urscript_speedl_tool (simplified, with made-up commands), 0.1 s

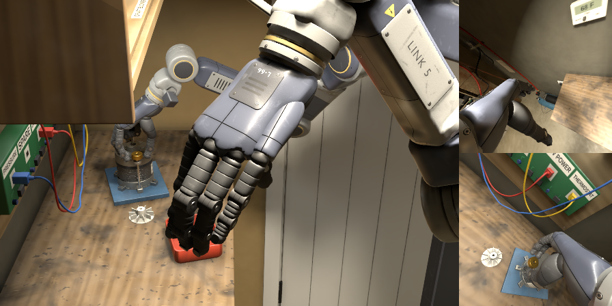R -213 700 1269, 1 100 1, -100 1 -9, 30, tips 15 24 125, 24 69 126, 6 69 126, -10 41 61, -21 39 56. L -6 325 496, -8 100 6, 66 1 75, 96, tips 15 12 123, 21 -106 124, 4 -106 125, -13 -107 122, -28 -104 102. Base. Camera 1678, 0 48 88, 100 0 0

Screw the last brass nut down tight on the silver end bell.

right: speedl(in_tool([0.000, 0.000, 0.000, -0.01, 0.01, -2.07]), a=5)
right: rq_move(176)
right: set_thumb([0.000, 0.000, 0.000])
right: set_index([0.000, 0.000, 0.000])
right: set_middle([0.000, 0.000, 0.000])
right: set_ring([0.000, 0.000, 0.000])
right: set_little([0.000, 0.000, 0.000])
left: speedl(in_tool([0.004, -0.001, 0.001, 0.00, 0.00, 0.00]), a=5)
left: rq_move(0)
left: set_thumb([0.000, 0.000, 0.000])
left: set_index([0.000, 0.000, 0.000])
left: set_middle([0.000, 0.000, 0.000])
left: set_ring([0.000, 0.000, 0.000])
left: set_little([0.000, 0.000, 0.000])
set_base([0.000, 0.000, 0.00])
